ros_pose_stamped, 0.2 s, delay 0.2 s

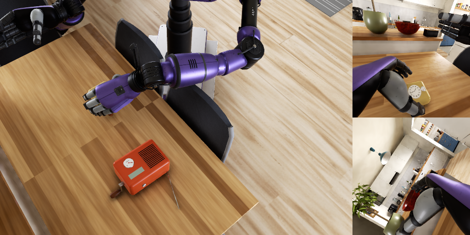R 741 -599 384, 99 2 14, 2 -100 1, 168, tips 26 -18 216, 37 182 218, 7 183 219, -22 184 213, -49 181 180. L 757 -277 107, -48 -44 -76, -69 72 2, 142, tips 27 2 218, 37 -166 219, 7 -166 219, -22 -167 213, -48 -168 186. Camera 1614 157 1330, -52 -6 -85, -12 99 0
right_pose: {position: {x: 0.7412, y: -0.5993, z: 0.3836}, orientation: {x: -0.657, y: -0.010, z: -0.754, w: 0.006}}
right_gripper: {position: 0.1680}
right_thumb: {thumb_x: 0.0262, thumb_y: -0.0185, thumb_z: 0.2162}
right_index: {index_x: 0.0369, index_y: 0.1823, index_z: 0.2183}
right_middle: {middle_x: 0.0069, middle_y: 0.1831, middle_z: 0.2193}
right_ring: {ring_x: -0.0219, ring_y: 0.1838, ring_z: 0.2128}
right_little: {little_x: -0.0491, little_y: 0.1807, little_z: 0.1800}
left_pose: {position: {x: 0.7574, y: -0.2774, z: 0.1070}, orientation: {x: 0.355, y: -0.869, z: 0.119, w: 0.323}}
left_gripper: {position: 0.1416}
left_thumb: {thumb_x: 0.0267, thumb_y: 0.0018, thumb_z: 0.2177}
left_index: {index_x: 0.0367, index_y: -0.1659, index_z: 0.2195}
left_middle: {middle_x: 0.0071, middle_y: -0.1661, middle_z: 0.2192}
left_ring: {ring_x: -0.0218, ring_y: -0.1666, ring_z: 0.2127}
left_little: {little_x: -0.0481, little_y: -0.1678, little_z: 0.1864}

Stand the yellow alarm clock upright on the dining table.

right_pose: {position: {x: 0.7413, y: -0.5992, z: 0.3832}, orientation: {x: -0.657, y: -0.010, z: -0.754, w: 0.006}}
left_pose: {position: {x: 0.7442, y: -0.2881, z: 0.0711}, orientation: {x: 0.354, y: -0.869, z: 0.117, w: 0.324}}
left_gripper: {position: 0.1267}
left_thumb: {thumb_x: 0.0267, thumb_y: -0.0114, thumb_z: 0.2189}
left_index: {index_x: 0.0367, index_y: -0.1592, index_z: 0.2197}
left_middle: {middle_x: 0.0071, middle_y: -0.1609, middle_z: 0.2192}
left_ring: {ring_x: -0.0218, ring_y: -0.1630, ring_z: 0.2127}
left_little: {little_x: -0.0491, little_y: -0.1661, little_z: 0.1874}
